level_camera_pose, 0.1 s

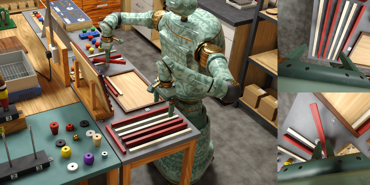R -149 1032 1818, 0 100 0, -14 0 -99, 15. L 140 944 1245, 1 100 1, -47 -1 88, 110. Base. Camera 1101, 2 57 82, 100 -3 0
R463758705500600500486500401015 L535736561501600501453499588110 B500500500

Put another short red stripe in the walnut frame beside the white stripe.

R465758696500600500470500405000
